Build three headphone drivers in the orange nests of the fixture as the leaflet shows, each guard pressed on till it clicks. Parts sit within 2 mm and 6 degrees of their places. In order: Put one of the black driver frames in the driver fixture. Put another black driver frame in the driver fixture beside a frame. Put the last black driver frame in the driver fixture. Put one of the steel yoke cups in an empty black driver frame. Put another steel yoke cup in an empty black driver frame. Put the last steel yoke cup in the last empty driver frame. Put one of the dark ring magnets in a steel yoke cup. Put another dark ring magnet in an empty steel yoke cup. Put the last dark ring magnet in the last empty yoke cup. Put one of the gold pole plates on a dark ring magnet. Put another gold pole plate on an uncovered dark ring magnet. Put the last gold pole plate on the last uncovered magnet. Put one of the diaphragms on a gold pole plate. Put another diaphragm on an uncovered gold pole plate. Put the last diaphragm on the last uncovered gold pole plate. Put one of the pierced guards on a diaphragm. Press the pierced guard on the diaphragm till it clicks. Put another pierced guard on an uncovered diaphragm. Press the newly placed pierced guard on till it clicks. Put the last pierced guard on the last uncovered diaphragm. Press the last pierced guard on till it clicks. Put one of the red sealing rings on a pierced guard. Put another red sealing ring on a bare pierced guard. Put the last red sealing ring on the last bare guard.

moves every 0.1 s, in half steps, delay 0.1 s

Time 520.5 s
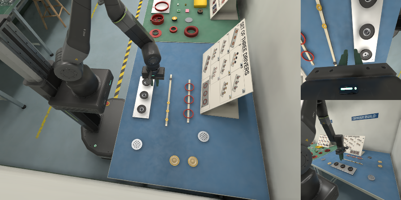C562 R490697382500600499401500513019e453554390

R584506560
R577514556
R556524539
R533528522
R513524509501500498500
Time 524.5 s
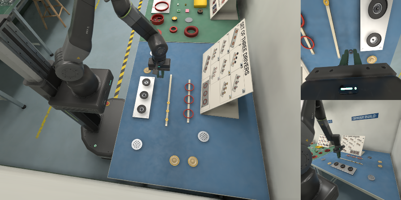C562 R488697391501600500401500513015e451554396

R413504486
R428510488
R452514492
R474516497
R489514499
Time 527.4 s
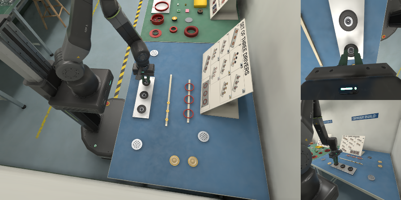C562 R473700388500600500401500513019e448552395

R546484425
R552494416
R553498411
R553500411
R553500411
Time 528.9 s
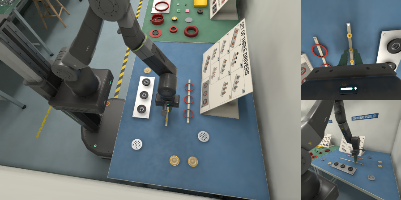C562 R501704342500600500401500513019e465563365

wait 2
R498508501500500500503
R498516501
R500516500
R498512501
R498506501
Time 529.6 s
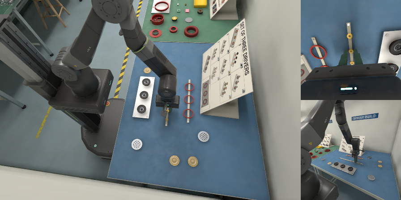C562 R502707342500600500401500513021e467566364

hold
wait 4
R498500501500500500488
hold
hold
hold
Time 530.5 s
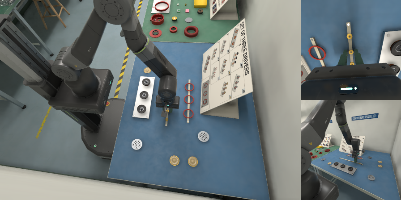C562 R501708342500600500401500513015e467566364

hold
hold
R498488501
R496468501
R482454503
R460452505
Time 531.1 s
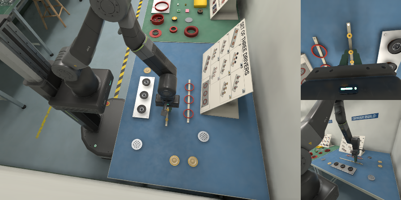C562 R500703343500600500401500513015e463562365

R431462506
R406476506
R394490508
R392500508
R407508508
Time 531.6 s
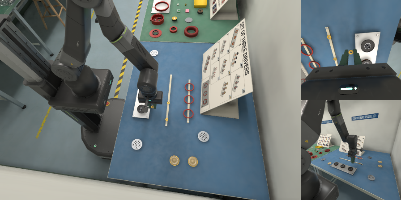C562 R476697344500600500401500513015e450552366

R431514506
R459518503
R482518501
R494512502
hold
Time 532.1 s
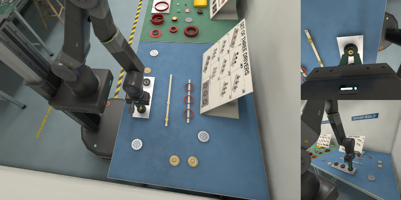C562 R466701345500600500401500513015e452553365

hold
R500500500
hold
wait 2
R498504501
R498510501
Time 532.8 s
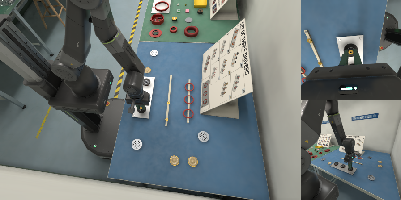C562 R466702345500600500401500513015e453554364

R498512501
R498508501
R498504501
hold
hold
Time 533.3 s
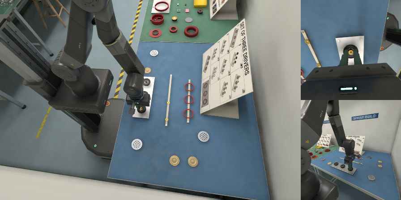C562 R466704345500600500401500513015e455555364

hold
R501498502500500500510
R501498502500500500503
R498500501
hold
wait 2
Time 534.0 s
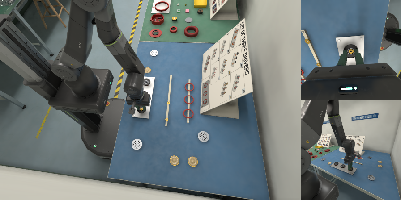C562 R466704345500600500401500513018e455555364

hold
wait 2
R502480499
R509464495
R535464482
R565476470
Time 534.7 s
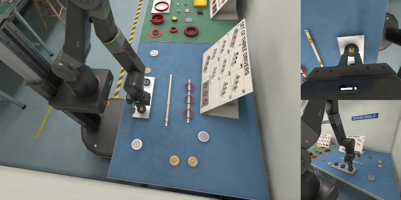C562 R468699345500600500401500513018e450552364

R587486460
R594496456
R596506456
R589514460
R565522470
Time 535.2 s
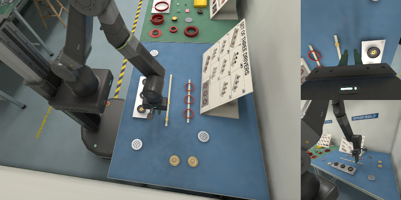C562 R492698334500600500401500513018e458559359

R537528484
R515526494
R504518499
R498508501
hold
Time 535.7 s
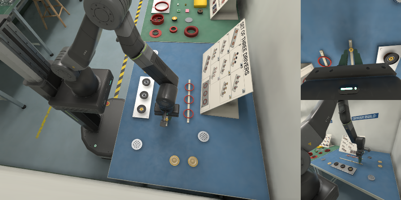C562 R500704330500600500401500513018e464564357

hold
hold
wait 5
R497508503500500500504
R497514503
R499516502
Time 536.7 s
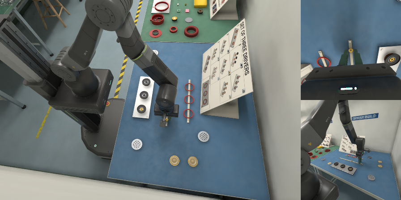C562 R499706330500600500401500513018e465566356

R500512500
hold
hold
R498500501
hold
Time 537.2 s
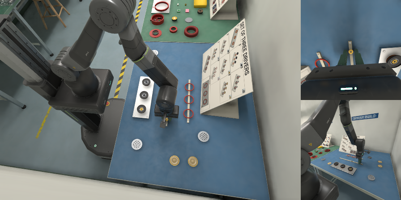C562 R500708330500600500401500513022e466567356

hold
hold
R498498501500500500488
hold
hold
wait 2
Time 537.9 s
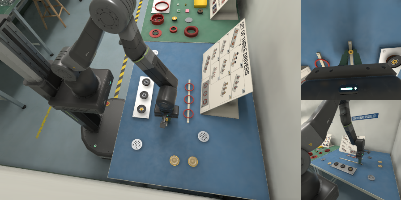C562 R500708330500600500401500513015e466567356

R499498502499500498495
R499488502499500498504
R497468503
R487454514
R470452535
R453462556
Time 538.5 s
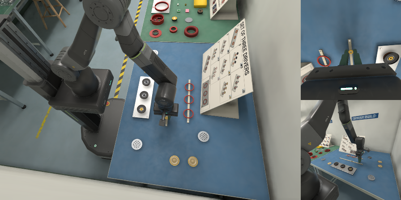C562 R498701332501600500401501513015e460560360

R439476574
R430490585
R428496588
R430500585
R431504583
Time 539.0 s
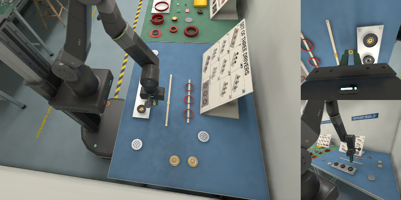C562 R481697353501600499401501513015e451552374

R440508570
R457514549
R475516530
R489516513
R497512503
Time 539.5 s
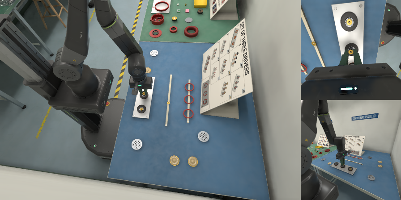C562 R469700367501600500401501513015e451552382

R499506498
hold
hold
hold
R498506501
R498510499
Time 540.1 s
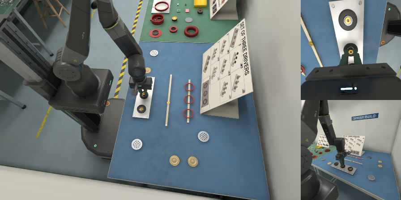C562 R469702367501600500401501513015e453553382

R498512499
R498508499
R500504500
hold
hold
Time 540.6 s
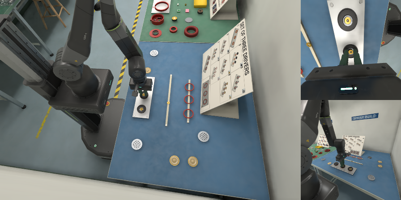C562 R469704367500600500401500513015e455555382

hold
R498498501500502500510
R498498501500502500504
R498500501500500500500
hold
hold
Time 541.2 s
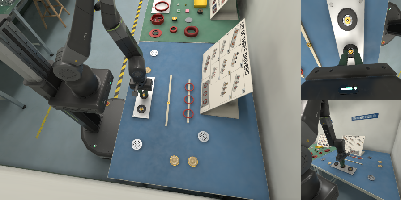C562 R469704367500600500401500514020e455555383

hold
hold
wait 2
R501482498
R509464495
R536464486
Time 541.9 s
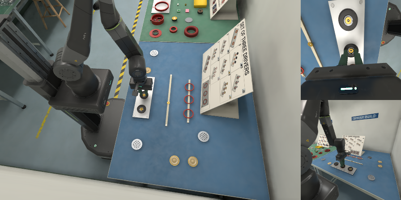C562 R470700367500600500401500514019e451552382

R564476475
R588488466
R598496463
R598504465
R589514468
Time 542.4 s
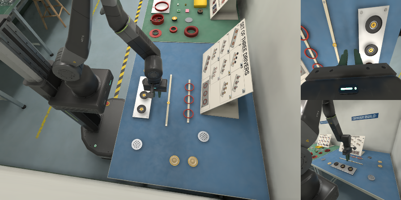C562 R493698359500600500401500514019e456556375

R564524477
R538528486
R515524494
R503518497
hold
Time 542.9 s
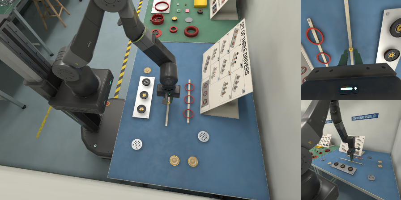C562 R503704355500600500401500514019e465563373

R498502501
hold
hold
hold
R498506501500500500503
R496514501
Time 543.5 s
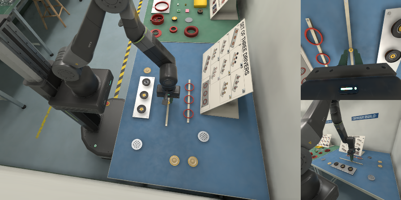C562 R503705355500600500401500514019e465564373

R498516501
R498512501
R498506501
R498502501
hold
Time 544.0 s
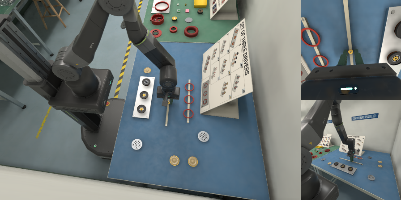C562 R503708355500600500401500514022e467565373

hold
hold
hold
R498498501500500500488
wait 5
R498488501500500500495
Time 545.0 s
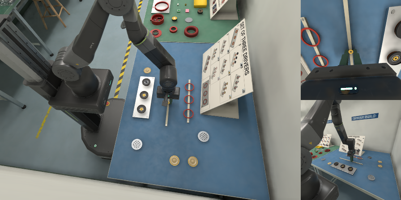C562 R503708355500600500401500514015e467565373

R498470501500500500504
R489456511
R471452531
R452460552
R436476569
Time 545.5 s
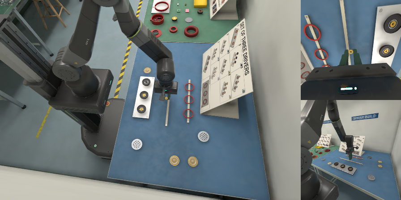C562 R497698361500600500401500514015e458557377

R428490577
R426496580
R428500579
R429504577
R440510564
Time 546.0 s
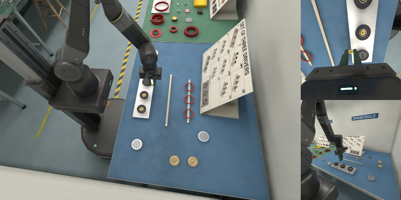C562 R478697383500600499401500514015e448551392

R456514545
R474518526
R488516509
R498512501
hold
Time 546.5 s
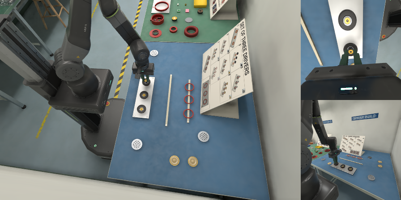C562 R472701389500600500401500514015e449553398

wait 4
R499500498
hold
hold
hold
R498504501
R498510501
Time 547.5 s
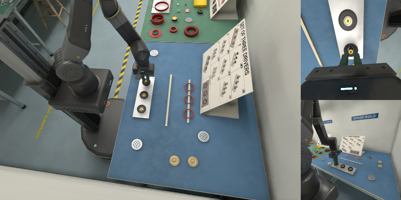C562 R472702389500600500401500514015e450554398

R500512500
R500508500
R498504499
hold
hold
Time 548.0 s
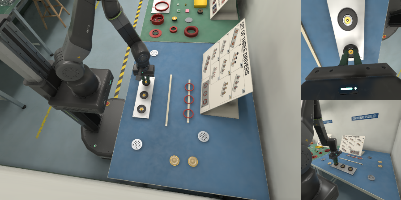C562 R472704389500600500401500514015e452556399

hold
R500498500500500500510
R500498500500500500504
R498496499
R498490499
R498488499
R500490500
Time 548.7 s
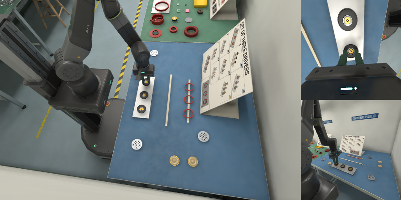C562 R472703389500600500401500514019e451554399

hold
hold
R498500499
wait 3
R501484496500500500534
R505470488
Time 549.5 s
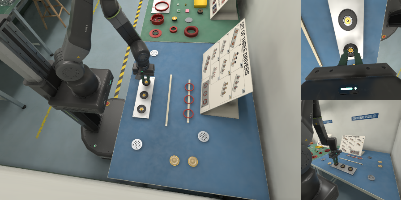C562 R472702389500600500401500514019e449553398

R516472460
R530484434
R539494415
R544498410
R543498406
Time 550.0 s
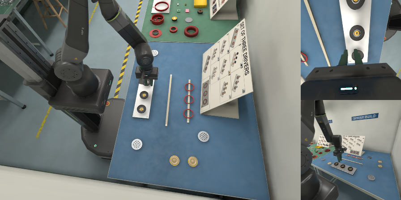C562 R480697374500600500401500514022e450552384

R543498406
R545500405
R546500407
R544500408
R544498408
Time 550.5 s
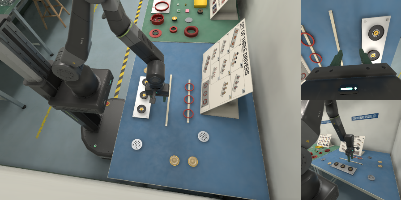C562 R492697349500600500401500514053e456556368

R543500406
R546498407
R544498408
R544498408
R544500408
